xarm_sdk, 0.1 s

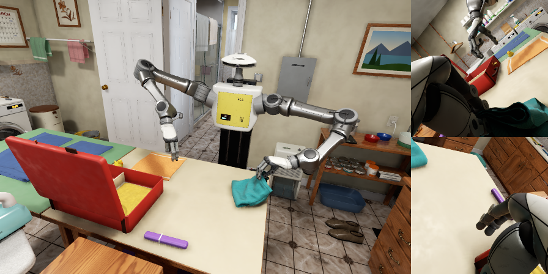R 577 -207 985, 0 0 -100, 79 61 0, 85, tips 10 0 134, 25 102 136, 7 102 135, -11 43 71. L 540 226 938, 18 -52 -84, -16 83 -54, 0, tips 16 -37 135, 26 -52 135, 7 -53 137, -11 -51 132. Base. Camera 1439 224 1497, -88 -27 -40, -31 95 4
right.set_servo_cartesian([577.4, -207.4, 984.7, -180.0, 0.0, 127.6])
right.set_gripper_position(698)
right.move_thumb(10.3, 0.4, 134.2)
right.move_index(25.5, 101.8, 135.6)
right.move_middle(7.0, 101.7, 135.3)
right.move_ring(-11.1, 43.5, 71.5)
left.set_servo_cartesian([539.6, 226.2, 938.1, -147.0, 3.9, -166.7])
left.set_gripper_position(0)
left.move_thumb(16.2, -36.7, 135.5)
left.move_index(25.9, -51.8, 134.9)
left.move_middle(6.7, -53.0, 136.6)
left.move_ring(-11.1, -51.2, 131.8)
base.move(0.0, 0.0, 0.0)

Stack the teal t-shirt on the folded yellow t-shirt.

right.set_servo_cartesian([577.3, -207.4, 984.8, -180.0, -0.1, 127.6])
right.set_gripper_position(697)
right.move_thumb(10.2, 0.5, 134.1)
right.move_index(25.5, 101.9, 135.6)
right.move_middle(7.0, 101.8, 136.0)
right.move_ring(-11.1, 43.5, 71.6)
left.set_servo_cartesian([543.3, 212.5, 959.4, -152.2, 4.0, -166.4])
left.move_thumb(19.2, -61.8, 127.4)
left.move_index(22.0, -40.9, 130.7)
left.move_middle(5.9, -45.3, 132.6)
left.move_ring(-11.1, -51.1, 131.8)
